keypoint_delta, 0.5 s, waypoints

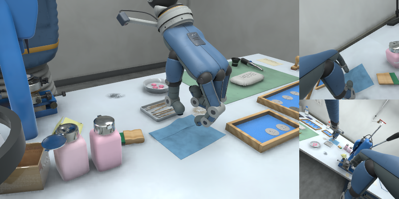R -444 91 782, 0 100 0, 55 0 -84, 154, tips 26 -17 196, 37 167 199, 7 168 200, -22 168 194. L 108 301 511, 3 100 -3, -63 4 78, 22, tips 29 -41 176, 31 -108 179, 11 -70 120, -18 -65 106. Camera 346, 1 44 90, 100 -3 0

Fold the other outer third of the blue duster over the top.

R501500500 L524503470505501494498501501t500500500i500500500m500500500r500500500
